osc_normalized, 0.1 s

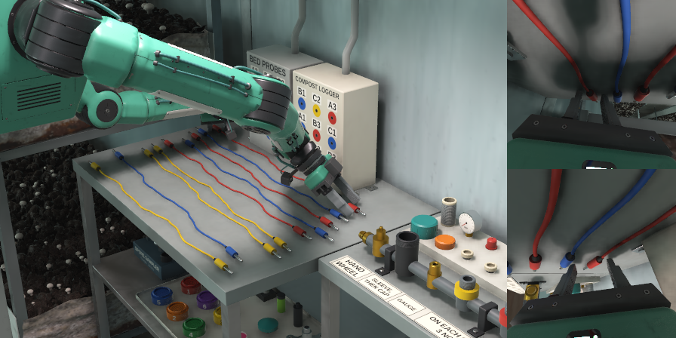R 734 -196 880, 44 -55 -71, 78 63 -1, 58. L 724 421 879, 26 66 -70, -93 37 1, 35. Base. Camera -375 -1595 1800, 47 78 -42, 85 -53 -3

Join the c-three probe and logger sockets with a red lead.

[0.001, -0.001, -0.007, 0.000, 0.000, 0.000, -0.05, 0.001, 0.000, -0.008, 0.000, 0.000, 0.000, 0.36, 0.000, 0.000, 0.000]
